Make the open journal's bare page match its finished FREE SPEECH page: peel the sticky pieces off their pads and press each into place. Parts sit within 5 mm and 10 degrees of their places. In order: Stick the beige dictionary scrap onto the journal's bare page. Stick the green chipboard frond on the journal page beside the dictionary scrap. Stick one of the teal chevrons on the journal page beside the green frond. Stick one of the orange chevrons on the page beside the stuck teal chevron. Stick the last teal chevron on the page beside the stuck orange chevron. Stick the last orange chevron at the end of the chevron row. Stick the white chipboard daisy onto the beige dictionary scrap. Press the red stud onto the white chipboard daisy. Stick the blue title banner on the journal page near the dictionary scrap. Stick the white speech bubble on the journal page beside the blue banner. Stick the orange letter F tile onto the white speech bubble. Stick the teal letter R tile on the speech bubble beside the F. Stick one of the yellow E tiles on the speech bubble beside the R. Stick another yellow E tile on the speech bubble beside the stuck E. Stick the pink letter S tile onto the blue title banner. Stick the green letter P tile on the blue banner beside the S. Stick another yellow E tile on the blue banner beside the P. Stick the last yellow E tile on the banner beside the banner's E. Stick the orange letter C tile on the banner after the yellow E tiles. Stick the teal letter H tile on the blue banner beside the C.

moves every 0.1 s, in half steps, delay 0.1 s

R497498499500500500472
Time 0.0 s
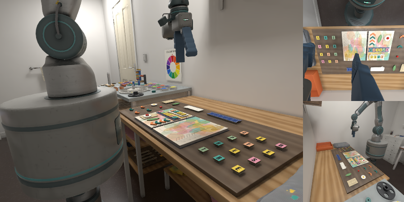C513 R528504416500600500480500598090e456381397

R497500508
R496504520502498499500
R496508542503496501500
R494514561503494501500
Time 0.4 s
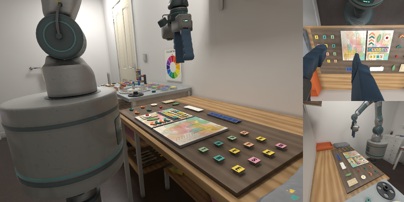C513 R528505419500600500479500598062e456381398

R494518583503494501500
R491524600504494500500
R490526612505494502500
R489528614505492502500
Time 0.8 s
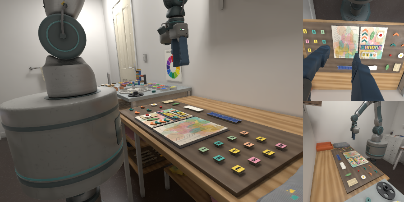C513 R527510437499600502475498597062e461383404

R492526615505492502500
R492526615505494502500
R492526615505494502500
R491526613506494499500
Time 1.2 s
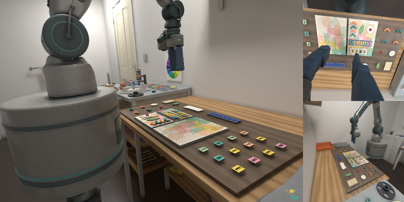C513 R525516463497600504470495595062e470389419

R493526613506492499500
R493526613507492501500
R493526613505494502500
R493526613505494502500
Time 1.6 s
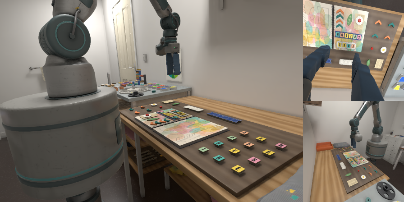C513 R524522484497600506465493593062e473394429

R493526613507494501500
R493526613507494501500
R493524613507494501500
R492524615505492502500
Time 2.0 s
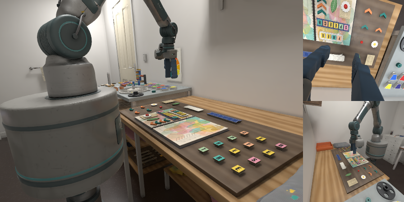C513 R523528510495599509461490591062e478406446

R493524614504492500500
R493524614506494499500
R493524613507494501500
R493522613505494502500
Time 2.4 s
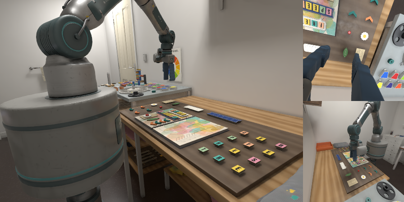C513 R521534534494599511456488589062e479420460

R494520603505494502500
R495516589506494499500
R495510567506494499500
R496506546504496500500
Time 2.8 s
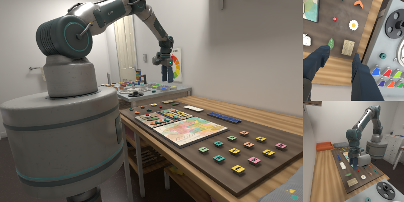C513 R521538552493599512453486587062e480433468

R499502525
R498498510
hold
hold
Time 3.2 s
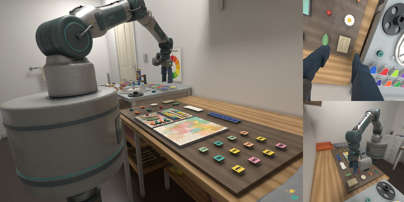C513 R520539557492599513452485586062e480439472

hold
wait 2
R497494495
hold
hold
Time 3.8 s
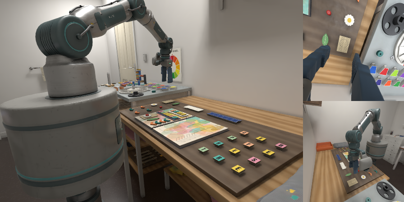C513 R520538557492599514452484586062e480438472

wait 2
R498504496e504516503
R498518496e504530503
R498534496e504544503
R499546498e504554503
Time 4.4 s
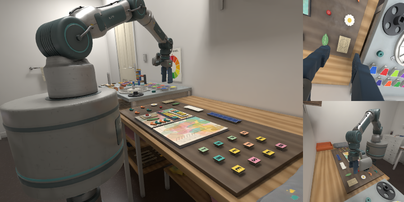C513 R520540557492599514452484586062e480440472

R499548498e504556503
R498546496e504554503
R498538496e503550501
R498538496e503550501
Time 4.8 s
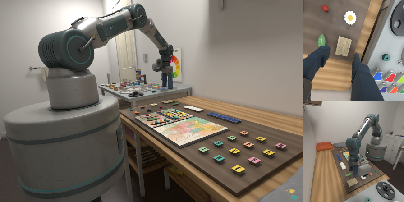C513 R520551557492599514452484586062e480450472

R499538498e502552504
R499538498e502550504
R497536499e501548502
R496538497e501548502
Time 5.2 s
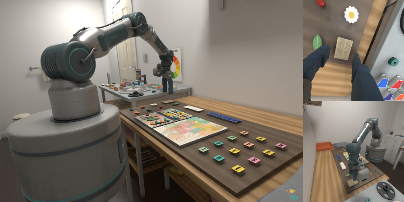C513 R521559557492599514452484586062e480458472

R498536496e501548502
R499532498e503546501
R499524498e502542499
Re500528500
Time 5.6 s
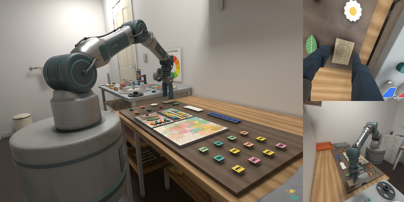C513 R520567557492599514452484586062e480467472

hold
hold
hold
hold
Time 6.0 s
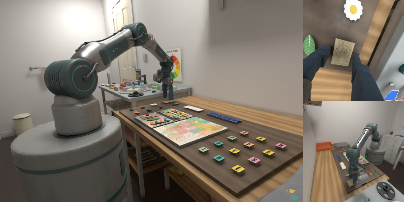C513 R520568557493599514452484586062e480469472

R502516499502498499500
R506530499
R505532497502500499500
R504518498
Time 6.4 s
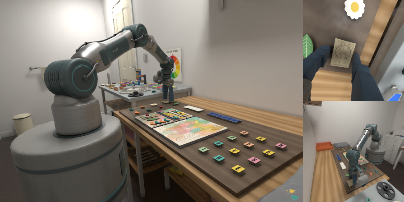C513 R521573557493599514451484586062e481472472

R498508496
R499502494
hold
hold
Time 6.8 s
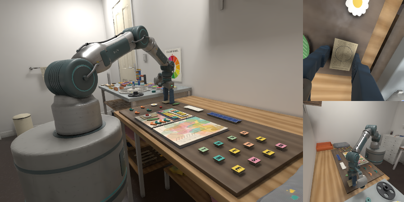C513 R521575557493599515452484586062e481472473

hold
R499498498500500500489
hold
hold
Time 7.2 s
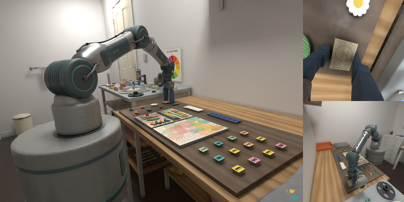C513 R522575556493599515452484586062e481472472

hold
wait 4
R500494496
R501492493
R500484487
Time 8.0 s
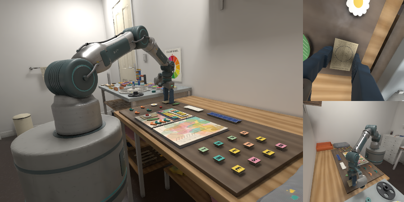C513 R522575556493599515452484586055e481472472

R497478479
R497472462
R494472438497500499500
R495472411
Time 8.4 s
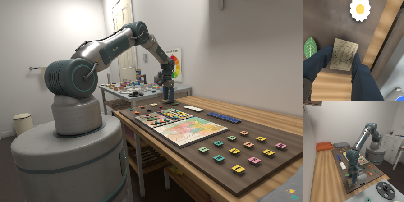C513 R522572552493599515452484586055e481466470

R490476393497500499500
R490480383
R491484382497500499500
R491488382496500500500
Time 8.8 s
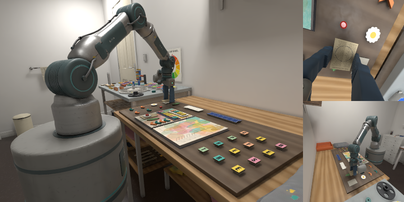C513 R520568532494599514452484586055e479450459

R491492382
R491494382496500500500
R491494382
R491494382
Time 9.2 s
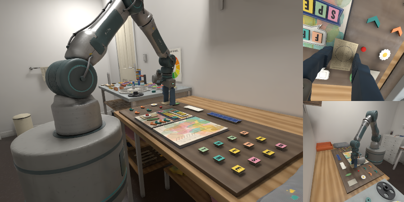C513 R518566506494599513451486586055e478435444

R491496382497500499500
R491498382
R491498382495500498500
R491500382
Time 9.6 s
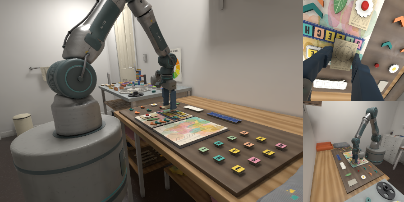C513 R517566485494599512451487586055e477429434

R490502383
R491504382497500499500
R491504382
R492506384496500500500
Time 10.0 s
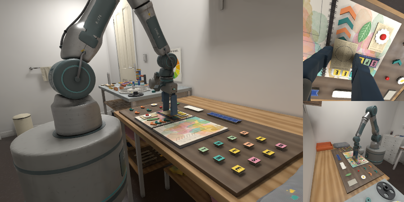C513 R515567461495599511451488587055e476423423

R493508390
R494510405496500500500
R495508425
R496508451496500497500
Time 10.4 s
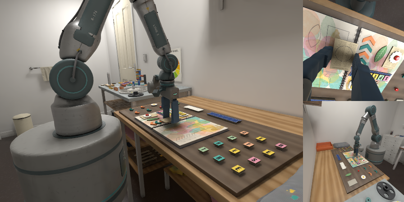C513 R513569437495599509451489587055e477420412

R499506470
hold
hold
hold
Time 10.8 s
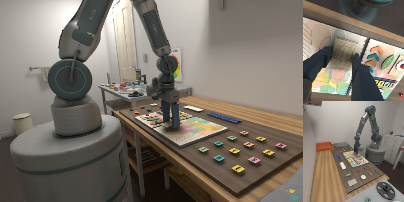C513 R513570432496600508451491587055e477420410

hold
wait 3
R498498501
hold
hold
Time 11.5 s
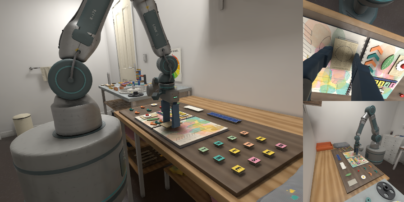C513 R513570432496600508451491587055e477421411

hold
R496506500
R494514501498500501500
R494516501
R496514500
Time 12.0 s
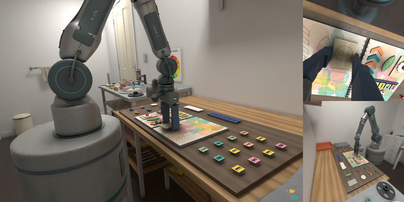C513 R512572432496600507451492587055e479421412

R496508497
R499504498502500499510
R499500498502500499504
hold
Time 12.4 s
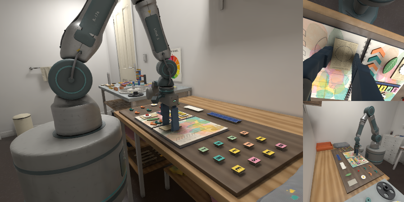C513 R512574432496600508451491587055e480423412

hold
hold
hold
R500492500
R500484496
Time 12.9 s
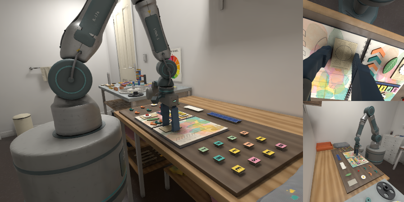C513 R512574432496600508451491587059e480423412

R514484473
R524490453
R521502461
R507512483
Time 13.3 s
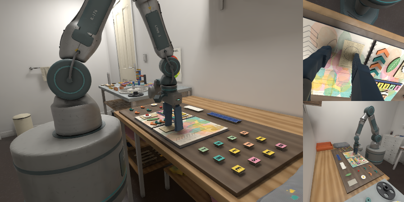C513 R515572426496600508451491587059e480422409

R499520498
R497522499
R497522499
hold
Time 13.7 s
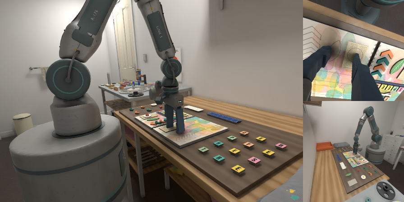C513 R516573425496600508451491587059e482423408

hold
R498494501
R498468505498500501474
R501458524500500500500
R503464547
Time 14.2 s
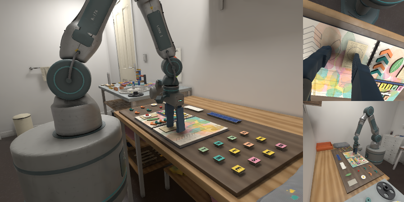C513 R516571426495600508451491587058e480422408

R511478577503500501500
R515486599504500503500
R517490612506500504500
R518492616508500503500
